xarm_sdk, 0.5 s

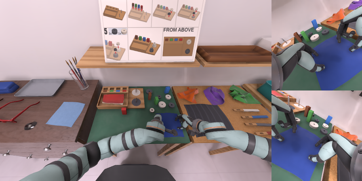R 397 -261 12, 0 35 -94, 100 0 0, 22, tips 13 15 104, 13 64 105, 5 37 62. L 398 -158 12, -1 -37 -93, -100 0 1, 22, tips 12 -15 104, 13 -64 105, 5 -37 62. Base. Head 0 37. Camera 177 -2 568, 67 0 -75, 0 -100 0
right.set_servo_cartesian([397.2, -260.6, 12.0, -179.7, -20.2, 89.7])
right.set_gripper_position(237)
right.move_thumb(13.1, 15.4, 104.2)
right.move_index(13.2, 64.0, 105.0)
right.move_middle(5.1, 36.8, 62.3)
left.set_servo_cartesian([397.5, -158.1, 12.3, 179.6, -21.7, -90.0])
left.set_gripper_position(233)
left.move_thumb(12.5, -15.4, 104.3)
left.move_index(13.1, -63.5, 105.1)
left.move_middle(5.3, -36.6, 62.3)
base.move(0.0, 0.0, 0.0)
head.move(-0.1, 37.2)

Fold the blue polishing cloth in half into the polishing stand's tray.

right.set_servo_cartesian([398.0, -260.3, 10.3, -179.8, -20.2, 89.6])
right.set_gripper_position(26)
right.move_thumb(13.9, 30.7, 101.3)
right.move_index(14.2, 49.6, 102.4)
right.move_middle(5.1, 36.8, 59.3)
left.set_servo_cartesian([397.1, -158.0, 10.5, 179.6, -21.6, -90.0])
left.set_gripper_position(232)
left.move_thumb(12.6, -15.5, 104.4)
left.move_index(12.1, -62.9, 105.1)
left.move_middle(5.2, -36.6, 62.4)
base.move(-0.1, -0.1, 0.0)
